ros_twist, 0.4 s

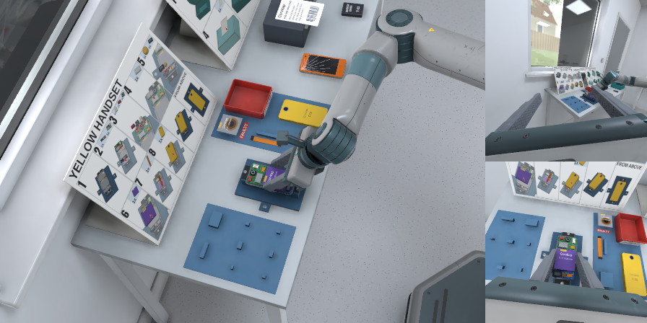R 676 -100 55, 53 -3 -85, -6 -100 0, 50. L 472 464 287, 72 -69 -7, -65 -71 27, 128. Base. Camera 444 546 1407, 20 -43 -88, -96 -26 -10

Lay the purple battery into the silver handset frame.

right_twist: {linear: {x: 0.001, y: 0.001, z: -0.006}, angular: {x: 0.00, y: 0.00, z: 0.00}}
right_gripper: {position: 0.041}
left_twist: {linear: {x: 0.000, y: 0.000, z: 0.000}, angular: {x: 0.00, y: 0.00, z: 0.00}}
left_gripper: {position: 0.128}
cmd_vel: {linear: {x: 0.000, y: 0.000}, angular: {z: 0.000}}
